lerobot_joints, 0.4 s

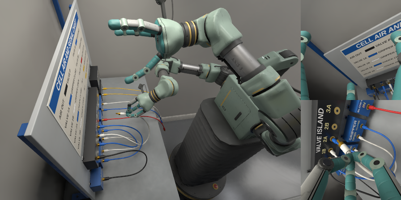R joints 92 24 -78 106 84 -114 -52, 635 -83 1110, 76 -2 -65, -62 25 -74, 0, tips 0 -1 145, 6 6 148, -7 3 148. L joints 139 11 -95 67 -138 81 -51, 655 41 1535, 98 0 -17, 0 -100 0, 142, tips 0 82 147, 71 -41 147, -71 -41 147. Torso joints 359. Base. Camera 675 392 1732, -20 -64 -74, -97 21 8
{"right_j1.pos": 92.5, "right_j2.pos": 24.5, "right_j3.pos": -77.7, "right_j4.pos": 105.9, "right_j5.pos": 84.1, "right_j6.pos": -114.3, "right_j7.pos": -51.8, "right_grip.pos": 0, "right_thumb_x.pos": 0.0, "right_thumb_y.pos": -0.9, "right_thumb_z.pos": 145.2, "right_index_x.pos": 5.8, "right_index_y.pos": 6.2, "right_index_z.pos": 148.2, "right_middle_x.pos": -7.4, "right_middle_y.pos": 3.0, "right_middle_z.pos": 147.9, "left_j1.pos": 139.2, "left_j2.pos": 10.5, "left_j3.pos": -95.4, "left_j4.pos": 66.5, "left_j5.pos": -138.4, "left_j6.pos": 81.5, "left_j7.pos": -51.2, "left_grip.pos": 100, "left_thumb_x.pos": 0.0, "left_thumb_y.pos": 82.0, "left_thumb_z.pos": 146.6, "left_index_x.pos": 71.1, "left_index_y.pos": -41.0, "left_index_z.pos": 146.5, "left_middle_x.pos": -71.1, "left_middle_y.pos": -41.0, "left_middle_z.pos": 146.5, "t1.pos": 359.4, "forward.pos": 0.0, "left.pos": 0.0, "turn_left.pos": 0.0}

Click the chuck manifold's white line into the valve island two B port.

{"right_j1.pos": 86.2, "right_j2.pos": 25.2, "right_j3.pos": -76.3, "right_j4.pos": 98.4, "right_j5.pos": 67.6, "right_j6.pos": -100.9, "right_j7.pos": -76.4, "right_grip.pos": 45, "right_thumb_x.pos": 0.0, "right_thumb_y.pos": 33.6, "right_thumb_z.pos": 114.8, "right_index_x.pos": -37.5, "right_index_y.pos": -21.0, "right_index_z.pos": 95.4, "right_middle_x.pos": 37.6, "right_middle_y.pos": -21.4, "right_middle_z.pos": 95.1, "left_j1.pos": 139.2, "left_j2.pos": 10.5, "left_j3.pos": -95.4, "left_j4.pos": 66.6, "left_j5.pos": -138.4, "left_j6.pos": 81.5, "left_j7.pos": -51.2, "left_grip.pos": 100, "left_thumb_x.pos": 0.0, "left_thumb_y.pos": 82.0, "left_thumb_z.pos": 146.6, "left_index_x.pos": 71.1, "left_index_y.pos": -41.0, "left_index_z.pos": 146.5, "left_middle_x.pos": -71.1, "left_middle_y.pos": -41.0, "left_middle_z.pos": 146.5, "t1.pos": 359.5, "forward.pos": 0.1, "left.pos": 0.0, "turn_left.pos": 0.0}
